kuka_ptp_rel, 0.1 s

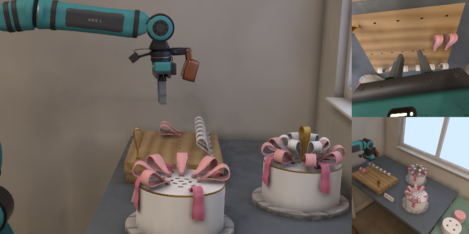R joints 15 -6 101 0 82 -4, 587 -147 209, 5 -2 -100, 20 98 -1, 33. Base. Camera 38 -1865 521, 32 93 -20, 95 -32 3

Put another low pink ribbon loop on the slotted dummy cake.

PTP_REL {A1 -2.18, A2 0.43, A3 0.93, A4 -0.27, A5 -1.42, A6 3.54}
